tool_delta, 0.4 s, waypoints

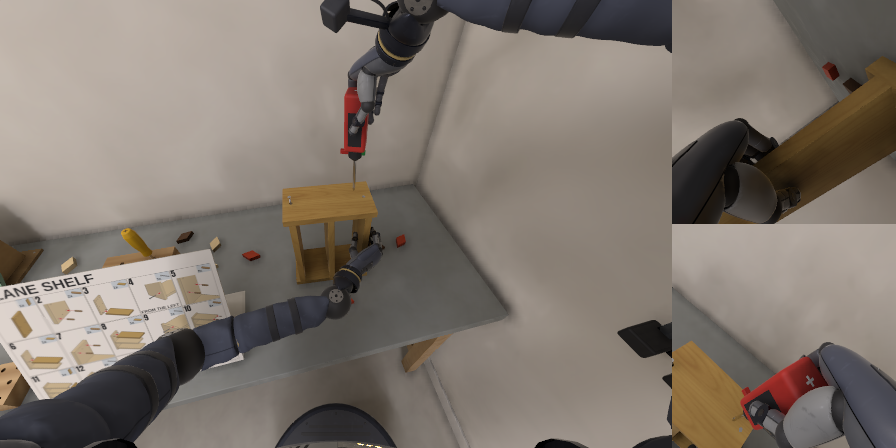R 47 205 449, -1 100 -2, -34 2 94, 26, tips 38 30 121, 15 74 125, 3 68 124, -12 61 120, -28 68 109. L 72 529 447, -15 -1 99, -99 -1 -15, 10, tips 15 -33 124, 21 -58 125, 4 -58 126, -12 -58 122, -28 -57 109. Base. Head 0 47. Camera 671, 0 73 68, 100 0 0

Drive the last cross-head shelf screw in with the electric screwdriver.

R585518481500499500484t490546471i505463486m502486494r500500500l500500500 L500500500500500499490t503467484i499517493m500508496r501505498l501505498 B500500500
